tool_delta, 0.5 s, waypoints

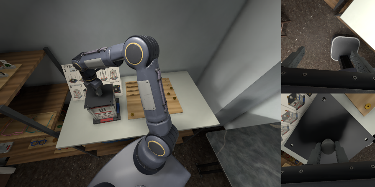R -267 520 417, 0 100 1, 82 1 -57, 31. L -547 428 36, 0 100 0, 74 0 67, 110. Base. Head -42 52. Camera 1602, 0 79 62, 100 0 0

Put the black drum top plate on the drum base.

R500500512500500500492 L500500500500500500500 B500500500 E502499
